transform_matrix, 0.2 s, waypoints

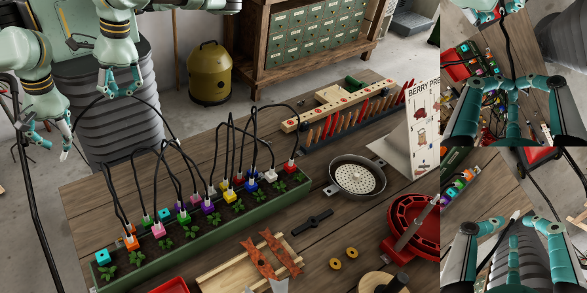R 408 -196 264, 0 -6 -100, -92 -38 2, 37, tips 0 -26 147, 23 14 147, -23 13 147. L 431 -38 354, 0 -20 -98, -100 -8 2, 1, tips 0 12 132, 5 -4 132, -6 -5 131. Base. Camera 1104 -151 802, -62 36 -70, 51 86 0
right matrix: 0.383 -0.924 -0.001 0.408 -0.922 -0.383 -0.063 -0.196 0.058 0.025 -0.998 0.264; gripper: 0.037; thumb: 0.000 -0.026 0.147; index: 0.023 0.014 0.147; middle: -0.023 0.013 0.147
left matrix: 0.085 -0.996 -0.002 0.431 -0.976 -0.083 -0.201 -0.038 0.200 0.019 -0.980 0.354; gripper: 0.001; thumb: 0.000 0.012 0.132; index: 0.005 -0.004 0.132; middle: -0.006 -0.005 0.131
base: 0.000 0.000 0.000

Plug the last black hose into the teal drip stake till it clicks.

right matrix: 0.384 -0.923 -0.001 0.408 -0.922 -0.383 -0.062 -0.197 0.057 0.024 -0.998 0.251; middle: -0.023 0.014 0.147
left gripper: 0.000; thumb: 0.000 0.005 0.128; index: -0.003 0.002 0.125; middle: 0.000 0.000 0.126
